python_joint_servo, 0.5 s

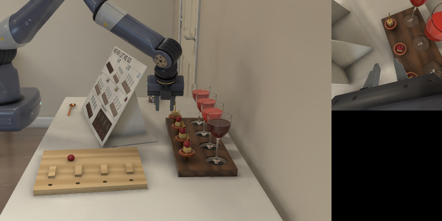R joints 20 59 60 30 73 61, 612 -85 957, 3 50 -87, 100 -5 1, 35. Torso joints 570. Base. Camera 500 -1331 1348, 9 95 -31, 100 -8 3
arm.servo_j([0.347, 1.030, 1.040, 0.527, 1.272, 1.065])
arm.gripper.move(0.035)
torso.move(0.570)
base.move(0.000, 0.000, 0.000)

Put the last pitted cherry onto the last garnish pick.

arm.servo_j([0.362, 1.046, 0.952, 0.328, 1.553, 0.625])
